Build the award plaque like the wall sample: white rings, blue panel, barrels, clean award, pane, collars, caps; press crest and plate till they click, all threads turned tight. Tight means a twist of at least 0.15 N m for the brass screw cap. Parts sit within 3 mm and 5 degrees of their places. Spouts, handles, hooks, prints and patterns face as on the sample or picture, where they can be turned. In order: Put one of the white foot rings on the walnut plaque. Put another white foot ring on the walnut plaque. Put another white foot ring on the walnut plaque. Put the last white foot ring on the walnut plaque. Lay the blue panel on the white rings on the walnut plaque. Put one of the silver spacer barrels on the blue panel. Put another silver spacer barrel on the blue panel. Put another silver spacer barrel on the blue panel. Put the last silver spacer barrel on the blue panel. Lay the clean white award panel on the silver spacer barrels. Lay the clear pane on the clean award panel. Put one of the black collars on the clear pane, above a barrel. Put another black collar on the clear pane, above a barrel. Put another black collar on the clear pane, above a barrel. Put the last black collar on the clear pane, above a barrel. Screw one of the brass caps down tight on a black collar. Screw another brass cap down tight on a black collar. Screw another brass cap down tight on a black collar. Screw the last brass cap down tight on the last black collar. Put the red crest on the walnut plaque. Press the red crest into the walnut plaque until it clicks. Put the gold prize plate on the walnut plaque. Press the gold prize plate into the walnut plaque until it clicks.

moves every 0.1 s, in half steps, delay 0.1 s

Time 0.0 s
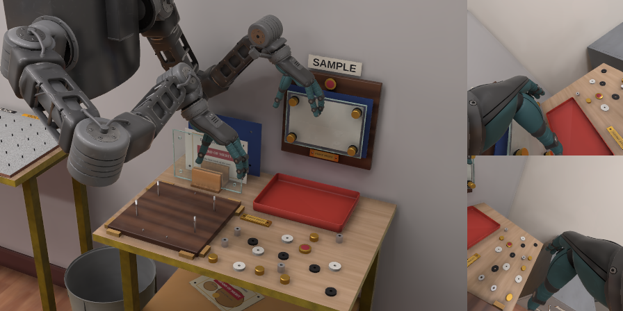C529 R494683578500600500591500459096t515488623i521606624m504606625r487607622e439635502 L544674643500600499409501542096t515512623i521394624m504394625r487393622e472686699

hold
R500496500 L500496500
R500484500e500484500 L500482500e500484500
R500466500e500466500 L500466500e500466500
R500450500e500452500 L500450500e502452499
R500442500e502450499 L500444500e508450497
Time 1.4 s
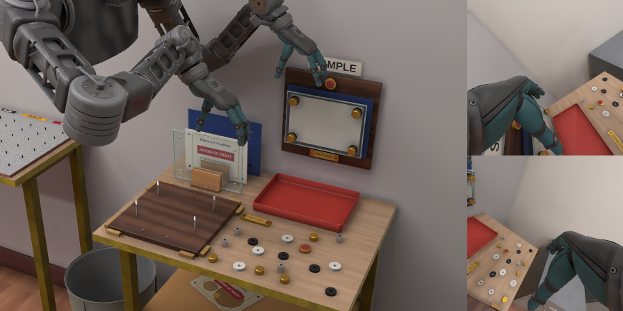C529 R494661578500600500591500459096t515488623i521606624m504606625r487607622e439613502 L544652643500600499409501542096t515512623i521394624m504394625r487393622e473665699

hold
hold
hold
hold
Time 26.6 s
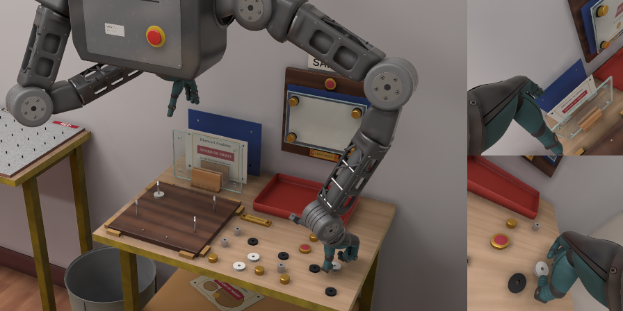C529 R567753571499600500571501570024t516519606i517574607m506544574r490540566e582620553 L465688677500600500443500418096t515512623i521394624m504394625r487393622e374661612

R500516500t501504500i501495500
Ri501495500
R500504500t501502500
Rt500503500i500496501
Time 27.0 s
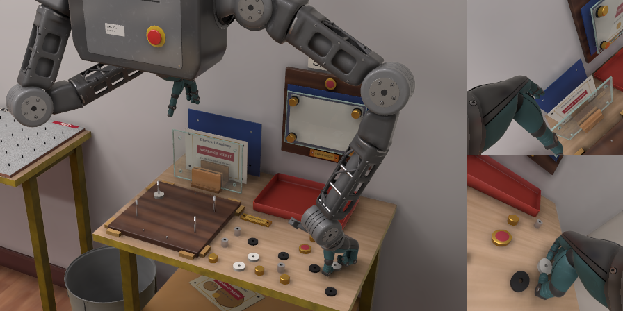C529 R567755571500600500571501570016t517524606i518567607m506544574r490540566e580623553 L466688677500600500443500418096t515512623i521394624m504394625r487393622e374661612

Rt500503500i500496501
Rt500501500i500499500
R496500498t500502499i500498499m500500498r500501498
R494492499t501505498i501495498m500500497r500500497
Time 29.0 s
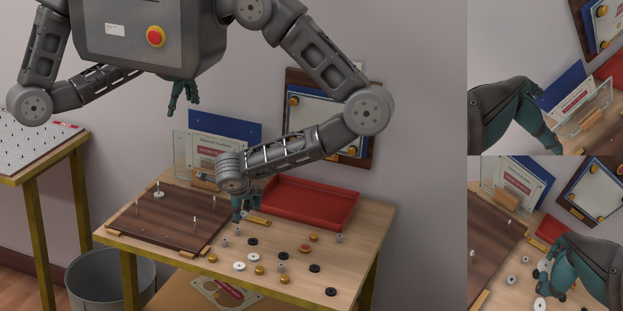C529 R506732596499600500547501588014t517526607i517566608m506545563r490543555e573636555 L465689677500600500443500418096t515512623i521394624m504394625r487393622e374660612

R396500542498486501500e439568522
R396500542498486501500e435566524
R397500543500486500500e431562528
R396500542500486500500e427558530
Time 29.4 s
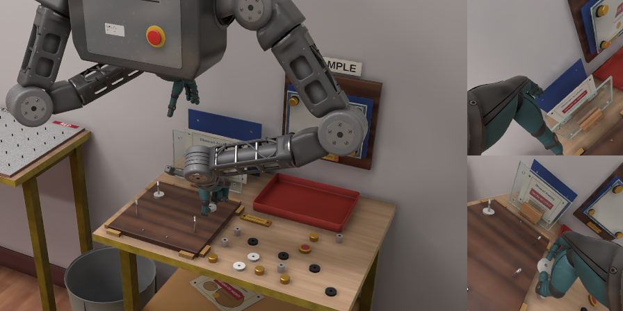C529 R485732604499600499539501592014t517526607i517566608m506545563r490543555e561650559 L465689677500600500443500418096t515512623i521394624m504394625r487393622e374661612

R396500542501486502500e423554531
R396500542500486500500e421550532
R396500542500488500500e418544535
R397500543500488500500e417538536
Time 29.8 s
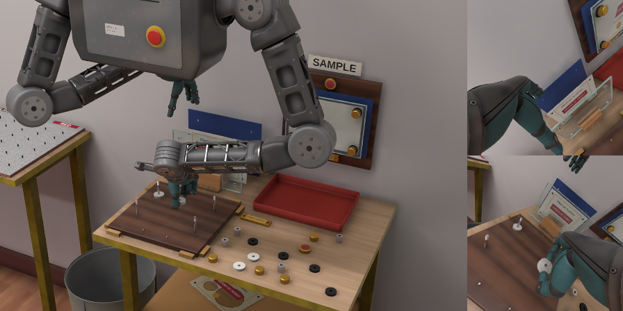C529 R464732612500600499530501596014t517526607i517566608m506545563r490543555e545661565 L465689677500600500443500418096t515512623i521394624m504394625r487393622e374661612

R397500543501486502500e418532538
R400500541501486502500e418526538
R416500534498488501500e430518533
R438500525498492501500e448510524
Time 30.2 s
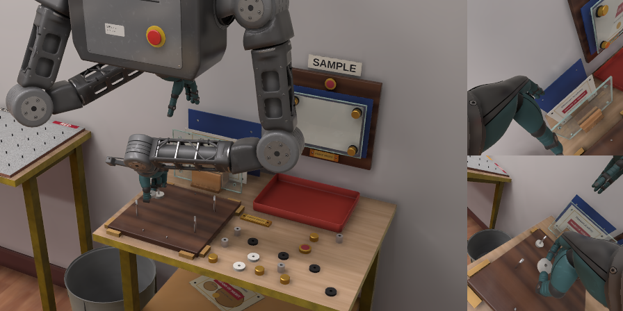C529 R443732620500600500521500598014t517526607i517566608m506545563r490543555e528668573 L465688677500600500443500418096t515512623i521394624m504394625r487393622e374661612

R465500514
hold
hold
hold
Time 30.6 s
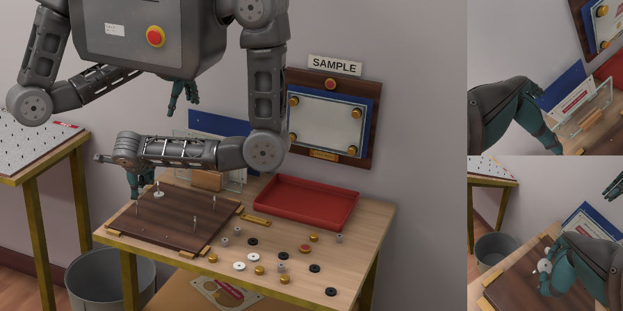C529 R437732623500600499518501598014t517526607i517566608m506545563r490543555e521670576 L465688677500600500443500418096t515512623i521394624m504394625r487393622e374661612

R500500500
R498502501
R494512499
R490522497
R492524496
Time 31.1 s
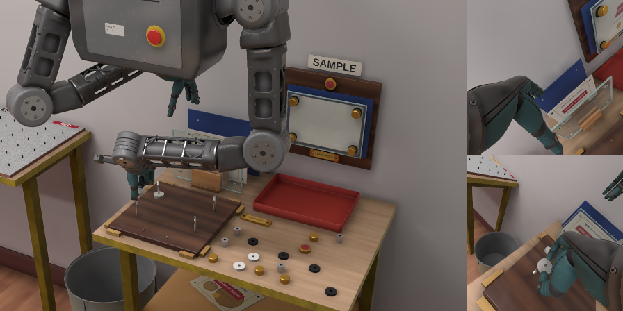C529 R437733623499600499518501598014t517526607i517566608m506545563r490543555e520670576 L465688677500600500443500418096t515512623i521394624m504394625r487393622e374660612

R495520496
R499518498
R500518500501500502500
R500530500502500509500
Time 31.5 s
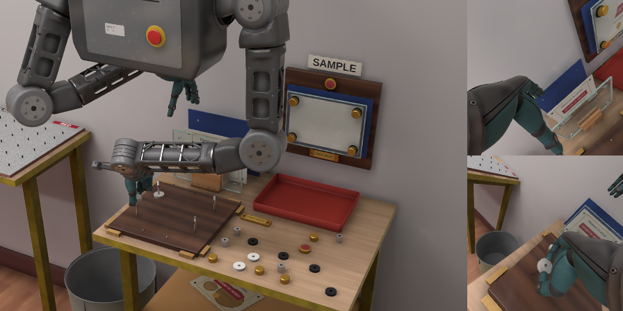C529 R435737622499600499518501598014t517526607i517566608m506545563r490543555e519670576 L465688677500600500443500418096t515512623i521394624m504394625r487393622e374661612

R503542500504498515500
R504552499503500518500
R504552499503500518500e514500509
R502540499503500513500e509502511
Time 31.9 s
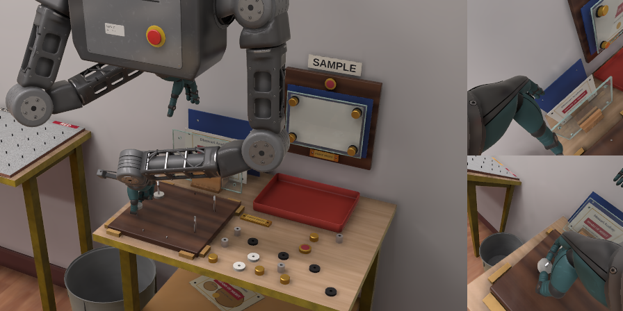C529 R435745622491600501518500598013t517527606i517566607m506545563r490543555e520670576 L465688677500600500443500418096t515512623i521394624m504394625r487393622e374661612

R503524500
R502510499
R500504500
hold
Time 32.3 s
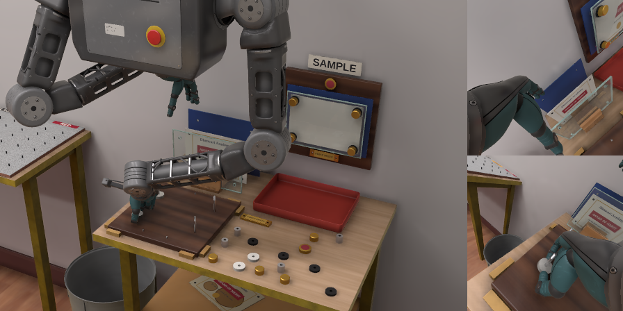C529 R435750622486599502518500598013t518527606i517566607m506545563r490543555e521670578 L465689677500600500443500418096t515512623i521394624m504394625r487393622e374661612

hold
hold
Rt499502499i500496499
Rt501500500i500499500
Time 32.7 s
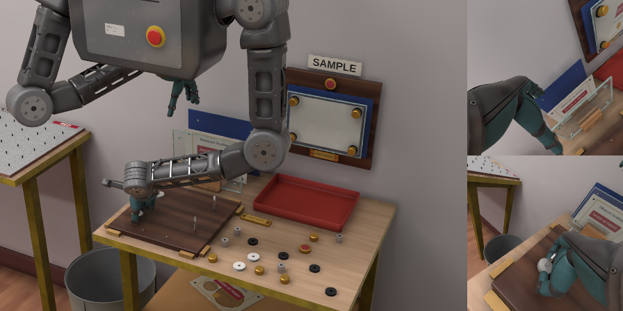C529 R435751622486599502518500598013t518527606i517566607m506545563r490543555e521670578 L465688677500600500443500418096t515512623i521394624m504394625r487393622e374661612

Rt500498500i500502500
Rt500495500i500504500
R500500500t498493500i499507500m500499503r500499503
Ri499507500m500499506r500499505
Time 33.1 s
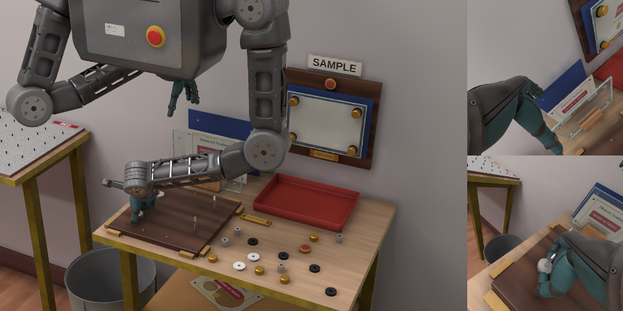C529 R435751622486599502518500598018t518523606i517569608m506545563r490543555e521670578 L465688677500600500443500418096t515512623i521394624m504394625r487393622e374661612

Rt499496500m500500506r500499505
Rt500499500i500503500m500500506r500499505
Rm500500506r500498506
Rt500503500i500497500
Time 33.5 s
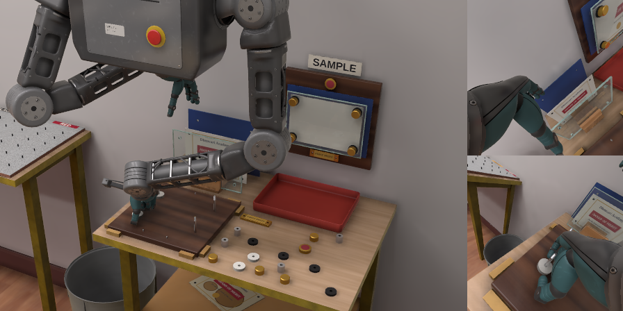C529 R435751622486599502518500598025t516519606i517575608m506544571r490541562e521670578 L465688677500600500443500418096t515512623i521394624m504394625r487393622e374661612

R500494500t500505499i500494499m500500499r500499500
R500486500t500506499i501493498m500500497r500500497
R500468500t501505499i501495498m500500497
R502446499t500497501i499503501m500500503r500500503
